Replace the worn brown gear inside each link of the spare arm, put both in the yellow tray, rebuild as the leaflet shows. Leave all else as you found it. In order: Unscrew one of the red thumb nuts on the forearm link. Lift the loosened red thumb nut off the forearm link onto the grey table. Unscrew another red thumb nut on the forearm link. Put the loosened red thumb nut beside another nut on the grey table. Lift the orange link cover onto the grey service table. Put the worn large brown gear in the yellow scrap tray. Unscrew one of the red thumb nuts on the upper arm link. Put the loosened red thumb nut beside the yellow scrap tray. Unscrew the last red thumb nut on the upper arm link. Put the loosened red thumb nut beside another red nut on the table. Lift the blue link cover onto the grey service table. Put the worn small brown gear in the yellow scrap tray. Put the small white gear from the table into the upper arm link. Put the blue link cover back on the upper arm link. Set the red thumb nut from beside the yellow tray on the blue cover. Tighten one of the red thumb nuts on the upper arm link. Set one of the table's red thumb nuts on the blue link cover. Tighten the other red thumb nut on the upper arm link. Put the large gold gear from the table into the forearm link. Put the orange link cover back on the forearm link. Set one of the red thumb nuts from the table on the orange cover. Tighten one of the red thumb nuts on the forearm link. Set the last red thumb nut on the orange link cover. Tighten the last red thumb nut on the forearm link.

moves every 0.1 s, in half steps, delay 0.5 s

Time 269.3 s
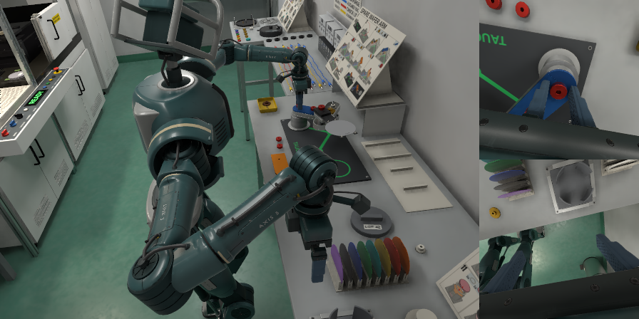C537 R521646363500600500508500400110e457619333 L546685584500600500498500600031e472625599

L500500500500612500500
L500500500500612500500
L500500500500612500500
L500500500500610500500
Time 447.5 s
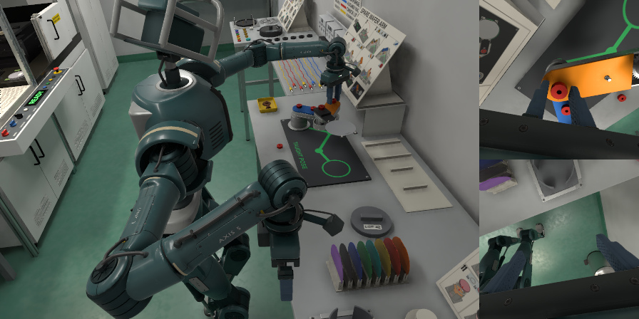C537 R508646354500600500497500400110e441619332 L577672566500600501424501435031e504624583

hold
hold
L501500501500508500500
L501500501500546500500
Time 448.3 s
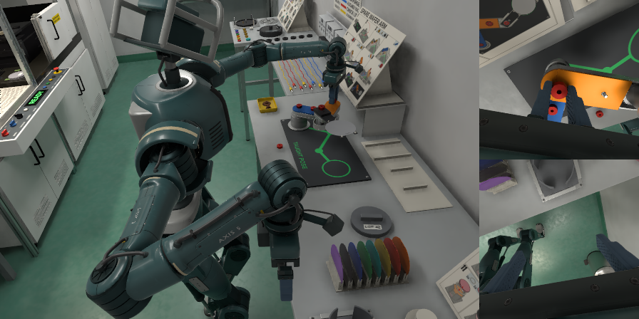C537 R508646354500600500497500400110e441619332 L577672566500600500446500416023e504624583

L500500500501612499500e497490503
L500500500499610499500
L500500500499612499500
L500500500499612499500
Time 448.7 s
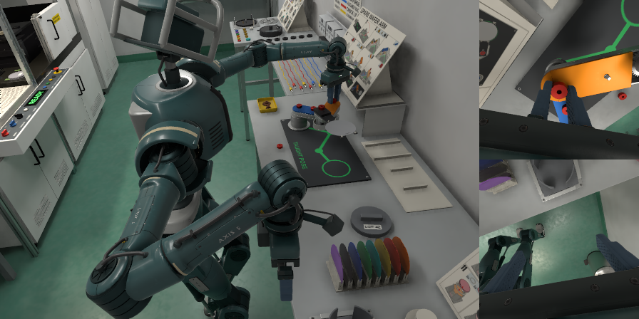C537 R508646354500600500497500400110e441619332 L577672566500600500411500453023e504624583

L500500500499612499500
L500500500499610499500
L500500500499610499500
L500500500499610499500
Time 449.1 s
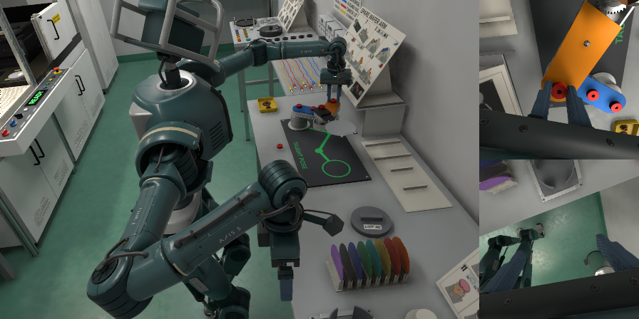C537 R508647354500600500497500400110e442620332 L577672566499600500406499533023e504623583

L500500500499610499500
L499500501499612499500
L499500501499612499500
L499500501499610499500
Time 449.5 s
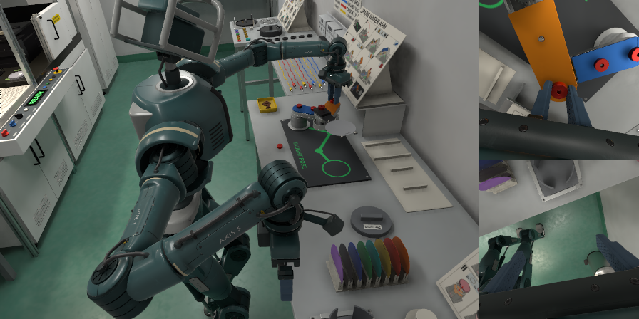C537 R508646354500600500497500400110e442620332 L577672566499600501460499592023e504623583

L499500501499610499500
L499500501500612500500e499492501
L499500501500612500500
L500500503500610500500
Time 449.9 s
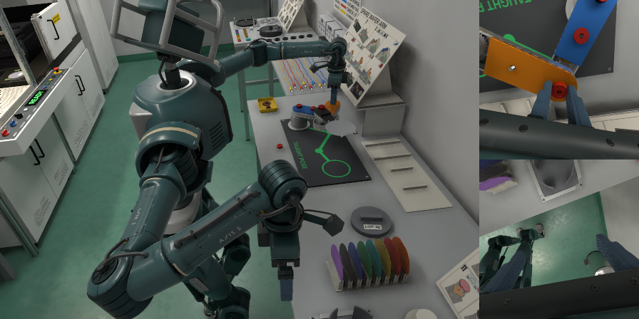C537 R508646354500600500497500400110e442620332 L577672566500600501540499592023e504623583

L500500503500610500500
L500500503500610500500
L501500501500612500500
L501500501500612500500
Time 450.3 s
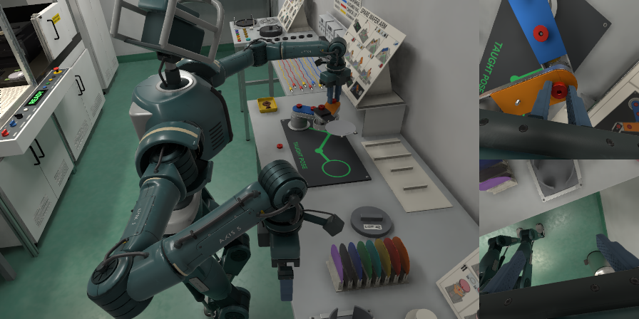C537 R508646354500600500497500400110e441620332 L577672566500600500594500534023e504622583

L501500501499610499500
L501500501499612499500
L501500501499604499500
L501500501499566499500
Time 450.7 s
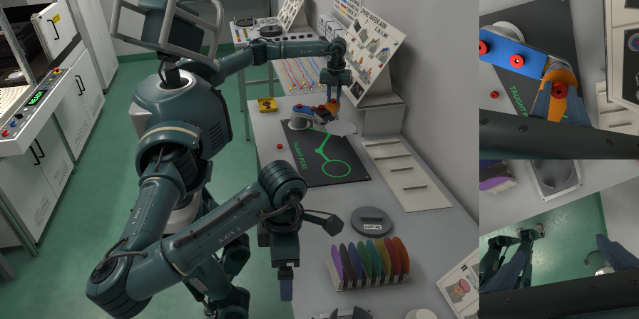C537 R508647354500600500497500400110e441619332 L577672566500600500594500465023e504622583

L501500501499524499500
hold
hold
L501500501499500499510
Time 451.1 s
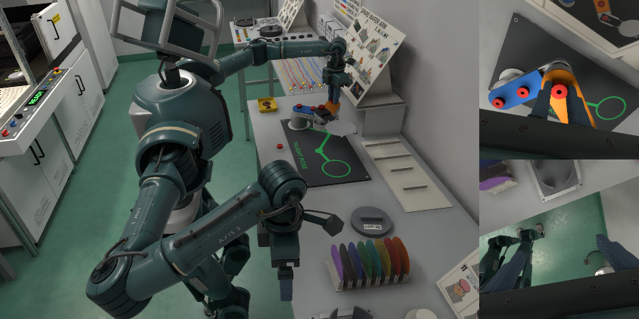C537 R508647354500600500497500400110e441619332 L577672566499600500528501404023e504622583

L501500501499500499508
hold
hold
L499500499500474500500
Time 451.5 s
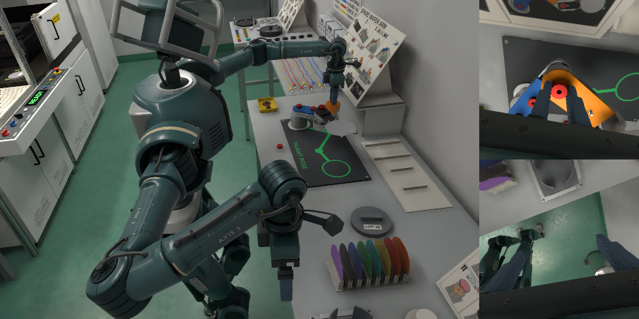C537 R508646354500600500497500400110e441619332 L577672566499600500499500400023e504622583

L499500499500432500500
L500500500501400501500e500492500
L500500500501390501500
L501500499500390500500
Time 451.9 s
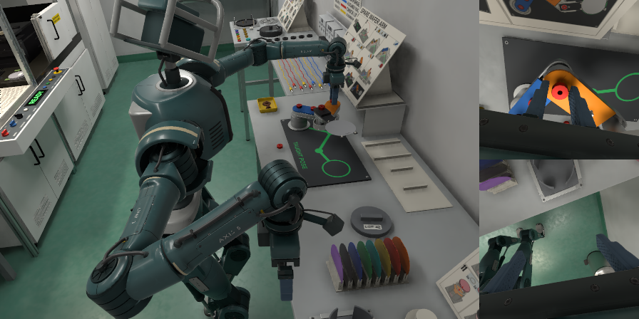C537 R508646354500600500497500400110e441619332 L577672566500600500499500400031e504622583

L500500500500390500500
L500500500500390500500
L500500500500388500500
L500500500500388500500
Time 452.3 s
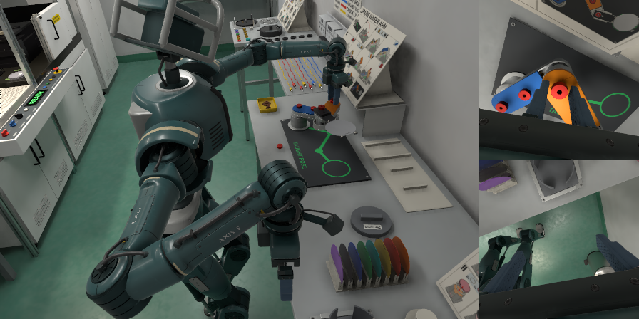C537 R508646354500600500497500400110e441619332 L577672566500600500540500408031e504622583

L500500500500388500500
L500500500500390500500
L500500500500388500500
L500500500500390500500
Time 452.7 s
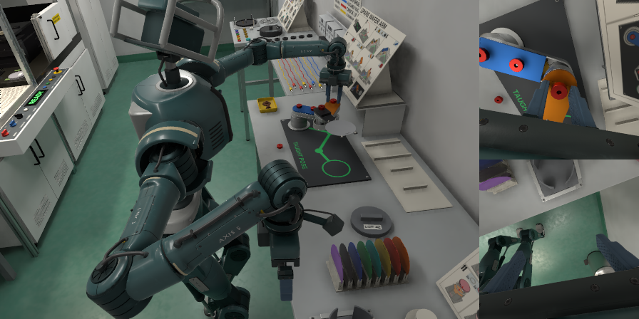C537 R508646354500600500497500400110e441619332 L577672566500600501594500467031e504622583

L500500500500390500500
L500500500500388500500
L500500500500388500500
L500500500500390500500e499494501
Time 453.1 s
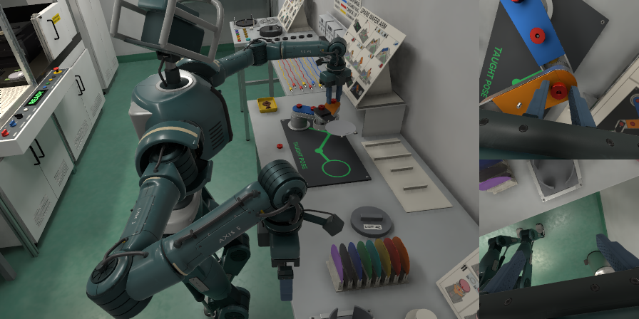C537 R508646354500600500497500400110e441619332 L577672566500600501589500546031e504622583

L500500500500388500500
L500500500500388500500
L500502500499390501500
L500500500500390500500
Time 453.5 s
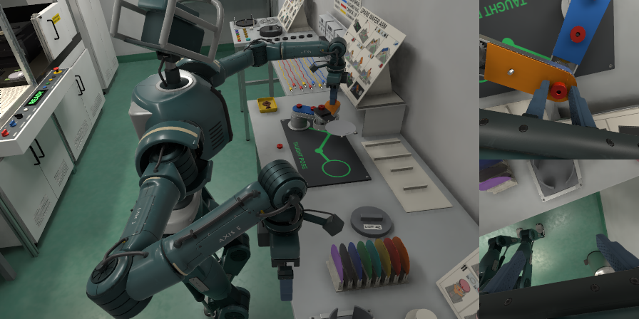C537 R508646354500600500497500400110e441619332 L577672566500600500526500596031e504623583

L500500500500388500500
L500500500500388500500
L500500500499388501500
L500500500499390501500
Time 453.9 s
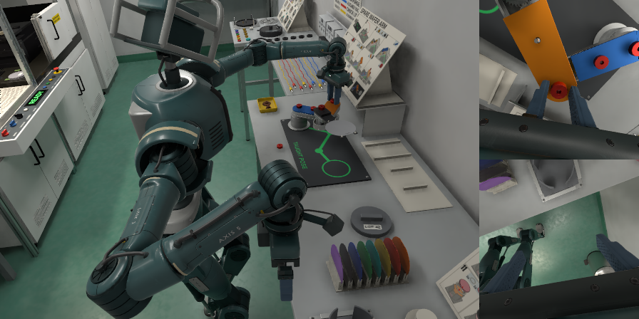C537 R508646354500600500497500400110e441619332 L577672566500600500457500590031e504623583

L500500500500388500500
L500500500501390501500
L500500500500388503500
L500500500499414501500e500496500
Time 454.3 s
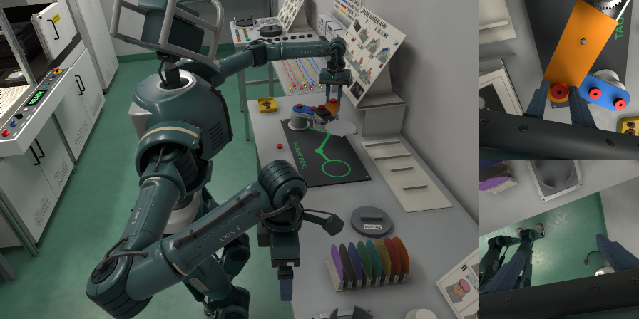C537 R508646354500600500497500400110e441619332 L577672566500600500405500530031e504623583

L500500500500456500500
hold
hold
L500500500500502500479
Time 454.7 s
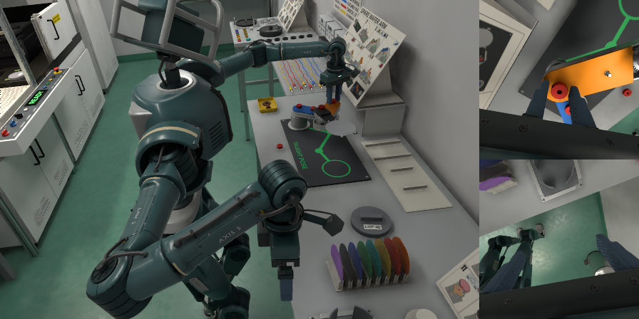C537 R508646354500600500497500400110e441619332 L577672566500600500418500443031e504624583

hold
hold
hold
hold
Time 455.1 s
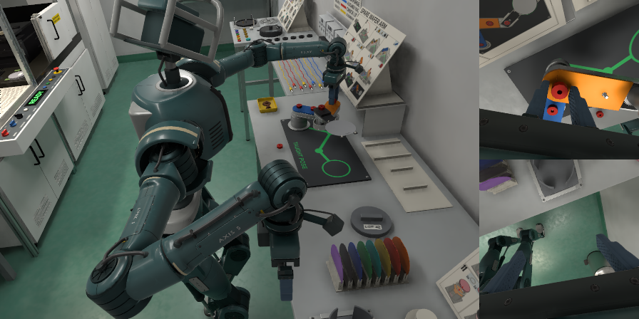C537 R508646354500600500497500400110e441619332 L577672566500600500447500415031e504624583

hold
L500500500500524500500
L500500500500566500500
L500500500500598500500
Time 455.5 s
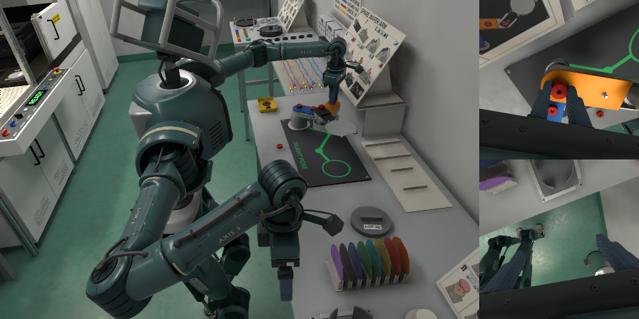C537 R508646354500600500497500400110e441619332 L577672566500600500446500416024e504624583

L500500500499610499500
L500500500499612499500
L500500500500610497500
L500500500501610499500
L500500500501612499500
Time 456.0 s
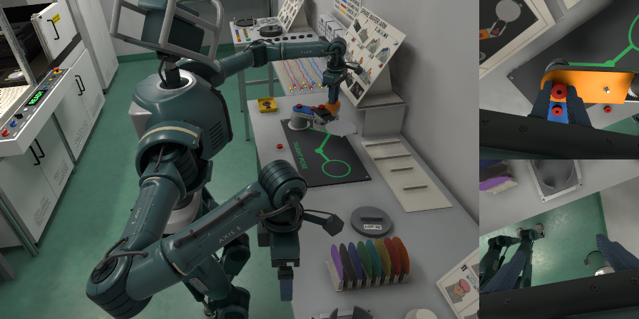C537 R508646354500600500497500400110e441619332 L577672566500600500429500430023e504624583

L500500500499614499500
L500500500499612499500
L500500500499612499500
L500500500499612499500e497490503
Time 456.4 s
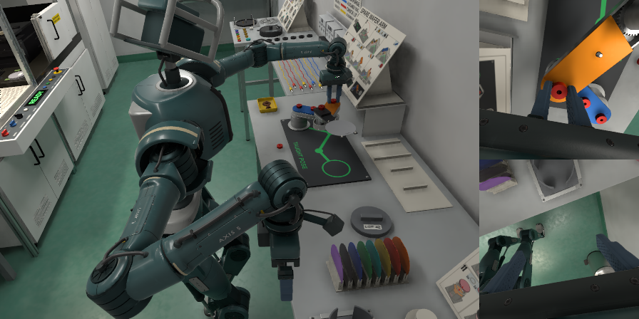C537 R508646354500600500497500400110e441619332 L577672566500600500400499503023e504624583

L500500500499610499500
L500500500499610499500
L500500500499612499500
L499500501499612499500
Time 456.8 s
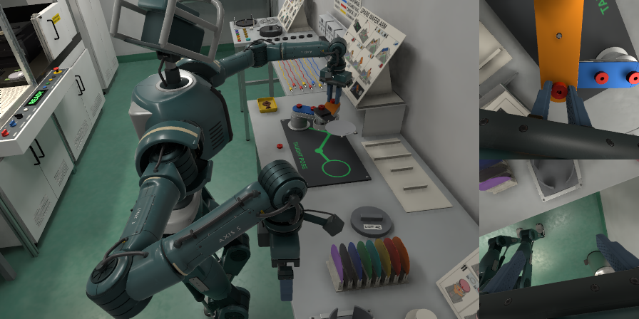C537 R508646354500600500497500400110e441619332 L577672566499600500427499568023e504624583

L499500501499610499500
L499500501499612499500
L500500500500612500500
L500500500500610500500
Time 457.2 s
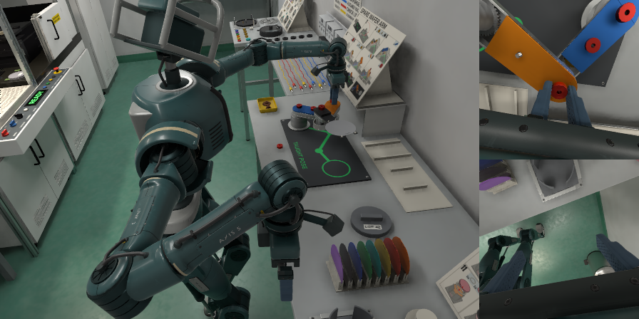C537 R508647354500600500497500400110e441620332 L577672566499600501499499600023e504622583

L499500501500612500500
L499500501500612500500
L500500503500612500500
L501500501499612499500
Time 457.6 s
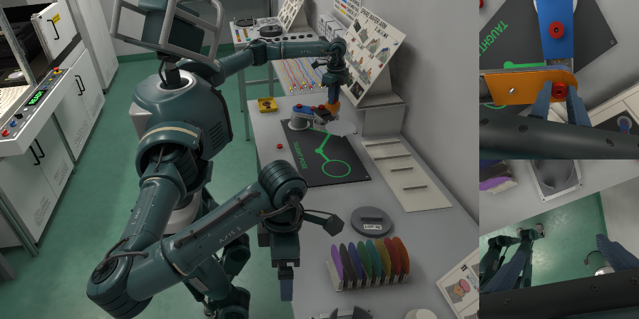C537 R508646354500600500497500400110e441620332 L577672566500600500579500561023e504623583

L501500501499612499500
L501500501499610499500e499492501
L501500501500610497500
L501500501500612497500
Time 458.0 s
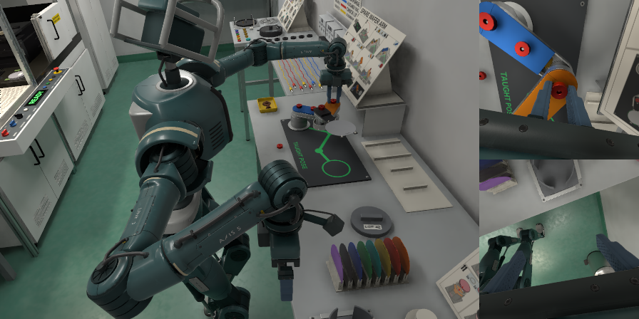C537 R508647354500600500497500400110e441620332 L577672566500600500599501485023e504623583

L501500501499588499500
L500500500500544500500
hold
hold
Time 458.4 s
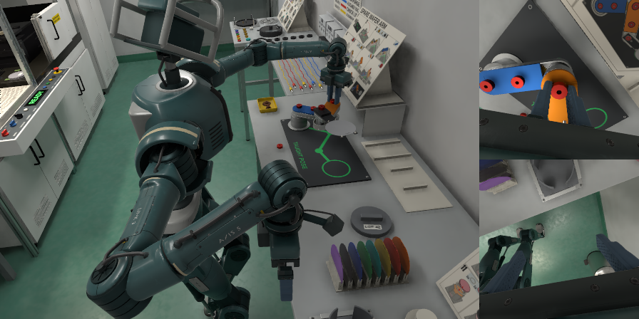C537 R508646354500600500497500400110e441619332 L577672566499600500564501423023e504622583

hold
L500500500500498500510
L500500500500500500508
hold
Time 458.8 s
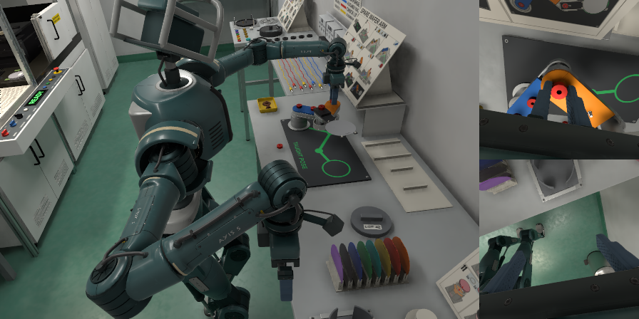C537 R508647354500600500497500400110e441619332 L577672566500600501499501400023e504622583

hold
L500500500500478500500
L500500500500440500500
L500500500500412500500
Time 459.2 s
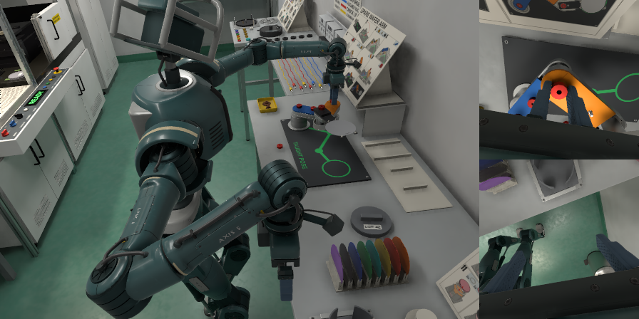C537 R508646354500600500497500400110e441619332 L577672566500600501499501400029e504622583

L500500500500402500500
L500500500500402500500
L500500500500402500500
L500500500500402500500
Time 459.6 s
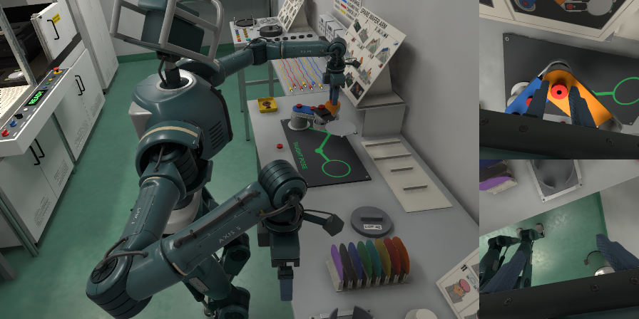C537 R508646354500600500497500400110e441619332 L577672566500600501510501401031e504622583

L500500500500400500500
L500500500500402500500
L500500500500402500500e499494501
L500500500500402500500
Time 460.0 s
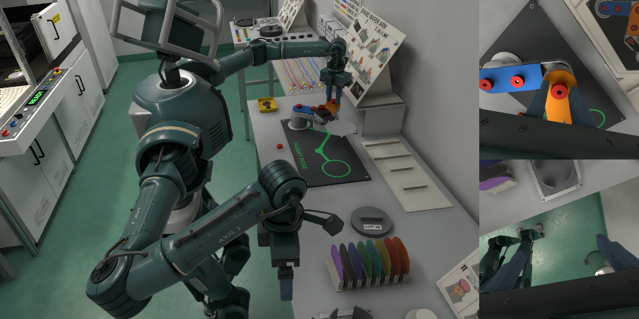C537 R508646354500600500497500400110e441619332 L577672566500600501566501425031e504622583

L500500500500402500500
L500500500500404500500
L500500500500402500500
L500500500500424500500
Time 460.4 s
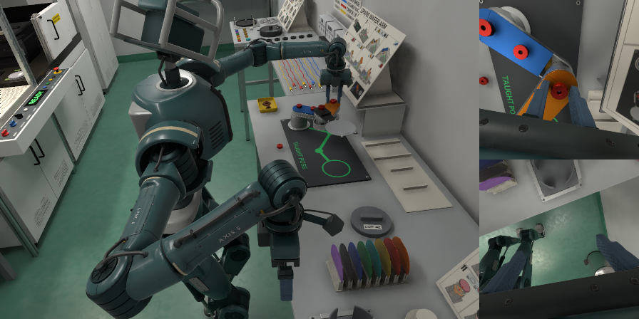C537 R508646354500600500497500400110e441619332 L577672566500600501600500497031e504623583

L500500500500462500500
hold
hold
L500500500500500500479
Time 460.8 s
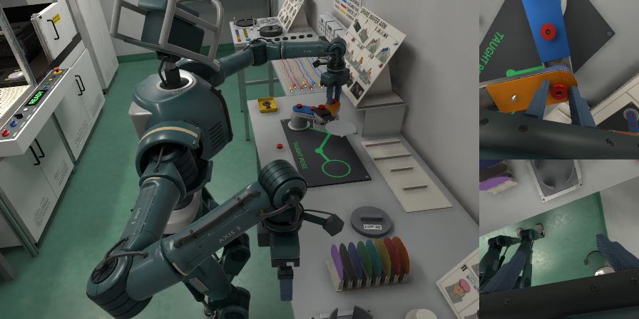C537 R508646354500600500497500400110e441619332 L577672566500600501582500557031e504622583

hold
hold
hold
L500500500500522500500
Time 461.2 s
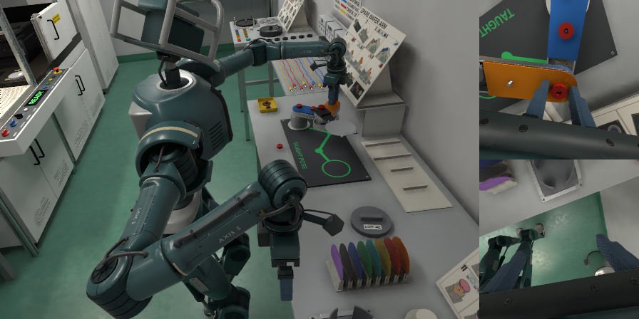C537 R508646354500600500497500400110e441619332 L577672566500600501558500581031e504623583

L500500500500560500500
L500500500500588500500
L500500500500598500500
L500500500500600500500
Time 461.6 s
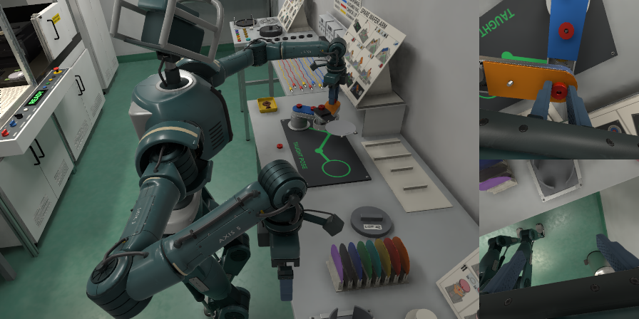C537 R508646354500600500497500400110e441619332 L577672566500600501558500582023e504623583

L500500500499598499500
L500500500499596499500
L500500500500598500500
L500500500500600500500
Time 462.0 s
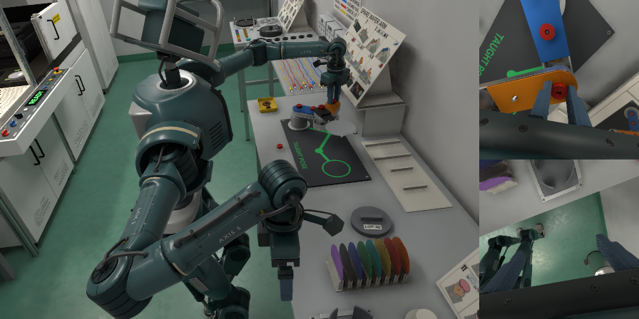C537 R508646354500600500497500400110e441619332 L577672566500600501588500547023e504623583

L500500500500598500500
L500500500499598499500e497490503
L500500500499598499500
L500500500499600499500
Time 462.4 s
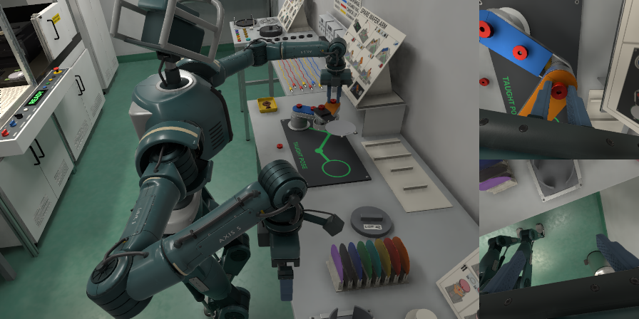C537 R508646354500600500497500400110e441619332 L577672566500600500597500477023e504623583

L500500500499600499500
L500500500499580499500
L499500501500542500500
hold
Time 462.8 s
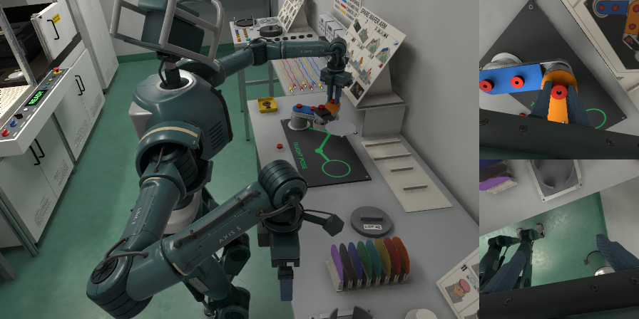C537 R508647354500600500497500400110e441619332 L577672566500600500558501419023e504622583

hold
hold
hold
L500500500500500500510
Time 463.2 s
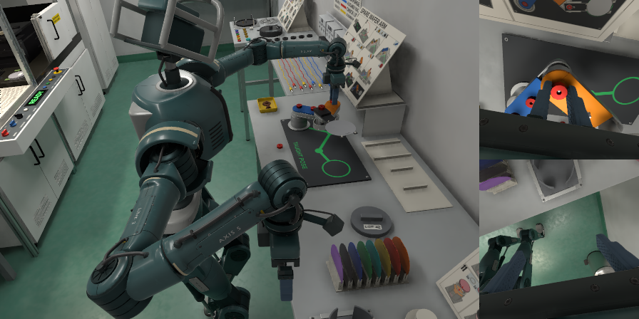C537 R508646354500600500497500400110e441620332 L577672566500600500501500400024e504622583

L500500500500500500508
hold
L500500500
L500490500
L500476500
L490464496500494500504
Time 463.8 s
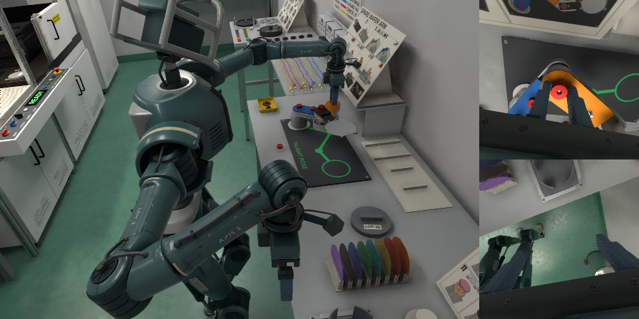C537 R508646354500600500497500400110e441620332 L577672566500600500499500400026e504622583

L472460489500484500500
L448468482500460500500
L428484476500428500500
L414502471500408500500
L404516467499402501500
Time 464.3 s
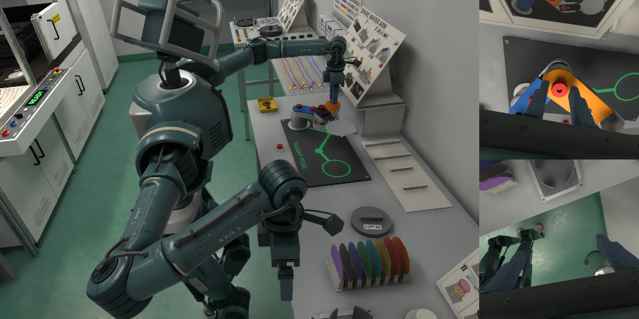C537 R508646354500600500497500400110e441620332 L577671566500600500499500400032e504621583

L398526464499398501500
L402534468499400501500
L409542470499402501500
L412552469497400503500
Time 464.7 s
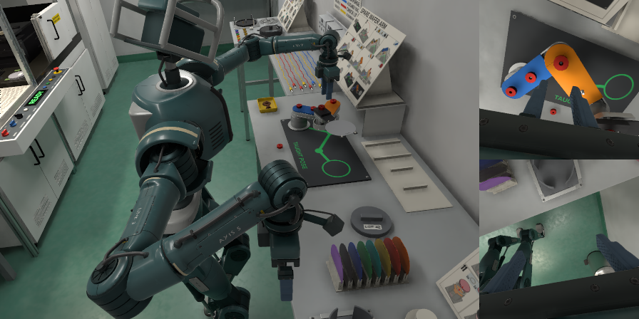C537 R508646354500600500497500400110e441620332 L567664563500600500529500404036e497619588

L416560471497398503500
L426564475499398501500
L439572479500416503500
L453578485499450501500
